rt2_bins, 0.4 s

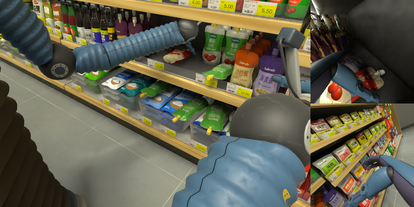R 798 -17 657, 45 86 -26, 89 -46 0, 116, tips 15 -27 139, 23 111 142, 6 111 142, -11 111 137. L 735 696 444, 43 43 -79, 65 -76 -6, 106, tips 15 19 141, 23 -103 142, 6 -102 142, -11 -104 138. Camera 468 -317 866, 10 81 -58, 99 -13 -2

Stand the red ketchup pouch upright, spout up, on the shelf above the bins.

0 128 128 128 128 128 128 0 128 128 128 128 128 128 128 128 128 128 128 128 130 129 124 123 132 129 51 128 124 129 128 134 128 128 133 128 128 133 128
